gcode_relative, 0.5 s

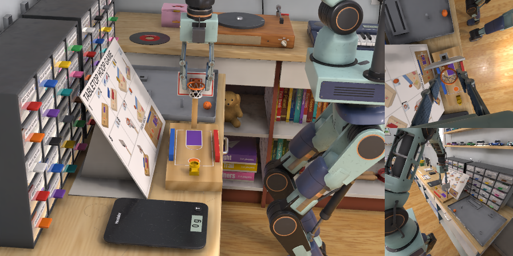R 448 310 196, 1 -3 -100, -100 -5 0, 48. Base. Camera 394 1775 795, 4 -89 -45, -100 -6 4

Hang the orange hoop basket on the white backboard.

G91 G1 X0.5 Y-11.2 Z-3.3 A0.0 B0.0 C0.0 S38.7
